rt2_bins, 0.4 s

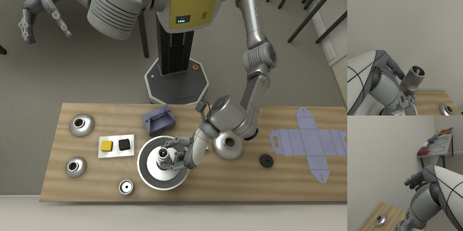R 280 -555 371, 81 -4 -58, -5 -100 -1, 104, tips 9 -10 133, 25 112 135, 7 113 135, -11 113 131. L 729 -287 263, -21 -80 -56, -97 25 1, 19, tips 15 -26 134, 17 -73 135, 7 -48 68, -11 -46 60. Camera 819 -304 845, -34 13 -93, 27 96 4

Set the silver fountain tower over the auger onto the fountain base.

0 128 128 128 128 128 128 0 128 128 128 128 128 128 128 128 128 128 128 128 128 128 121 128 128 128 245 128 128 128 128 128 128 128 128 128 128 128 128
